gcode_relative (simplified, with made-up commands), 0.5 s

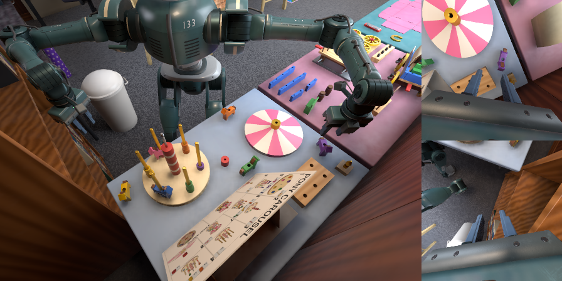R 397 -281 181, -1 1 -100, 96 -26 -1, 35. L 368 542 170, -16 -1 -99, -6 100 0, 42. Base. Camera 813 203 750, -55 -7 -83, -8 100 -3

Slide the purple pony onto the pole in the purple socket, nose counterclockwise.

T2 G91 G1 X-12.4 Y33.0 Z-60.2 A0.1 B-0.4 C-0.9 S41.6
